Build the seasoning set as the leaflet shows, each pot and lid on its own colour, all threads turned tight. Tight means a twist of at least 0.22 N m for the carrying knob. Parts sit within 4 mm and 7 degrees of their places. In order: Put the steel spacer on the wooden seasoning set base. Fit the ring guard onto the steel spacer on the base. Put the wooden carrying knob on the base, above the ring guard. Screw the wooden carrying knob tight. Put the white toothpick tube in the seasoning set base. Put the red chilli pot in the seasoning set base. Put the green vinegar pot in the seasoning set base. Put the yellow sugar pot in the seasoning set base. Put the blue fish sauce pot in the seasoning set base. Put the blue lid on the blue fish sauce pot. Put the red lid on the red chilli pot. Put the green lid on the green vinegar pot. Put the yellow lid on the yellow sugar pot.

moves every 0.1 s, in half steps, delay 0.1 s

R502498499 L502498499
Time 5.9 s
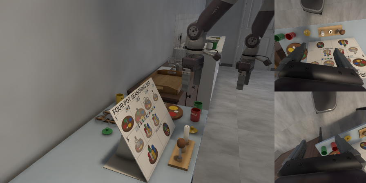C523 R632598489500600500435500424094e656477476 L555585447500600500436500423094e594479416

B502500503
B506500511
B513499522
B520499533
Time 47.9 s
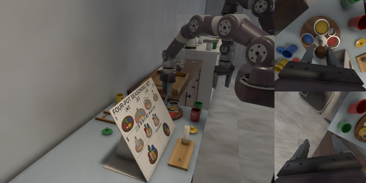C523 R623615532500600500403500475076e623489532 L541624526500600500550500413043e568523478

L501498497501390502500
L501498497500390500500
L501498497500388500500
L501498497500396500500
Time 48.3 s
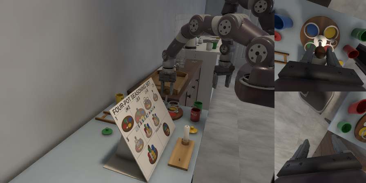C523 R623615532500600500403500475076e623489532 L541624526500600500598500478043e568523478

L501498497500436500500
hold
L500498496500496500500
L500498496500500500488
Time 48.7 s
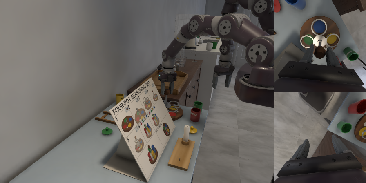C523 R623615532500600500403500475076e623489532 L541624526501600500596499527043e568523478

hold
hold
hold
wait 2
L502498499500546500500
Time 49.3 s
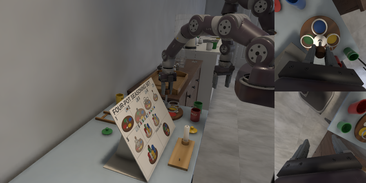C523 R623615532500600500403500475076e623489532 L541624526501600500596499527033e568523478

L502498499500592500500
L502498499500610500500
L501498497502610499500
L499498498502610499500
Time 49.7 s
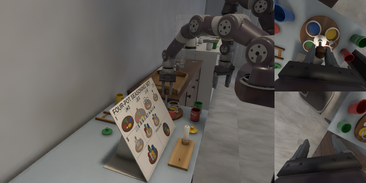C523 R623615532500600500403500475076e623489532 L541624526500600500599500484033e568524478

L499498498500612500500
L499498498500612500500
L500498500502610499500
L500498500502610499500
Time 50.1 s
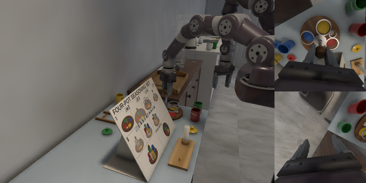C523 R623615532500600500403500475076e623489532 L542624525500600500546500411033e568523478

L498498501500610500500
L498498501500612500500
L498498501502612499500
L498498501502610499500
